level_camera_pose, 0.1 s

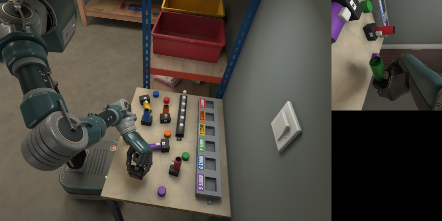R -52 703 326, -15 70 -70, 95 -9 -29, 27, tips 15 16 124, 15 73 125, 7 43 66, -10 40 59, -21 40 54. Base. Camera 786, 5 75 66, 100 -7 0
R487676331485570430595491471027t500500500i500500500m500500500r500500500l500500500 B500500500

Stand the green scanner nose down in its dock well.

R491668333487577438590483460013t502530493i504471491m499500498r500501498l500501499
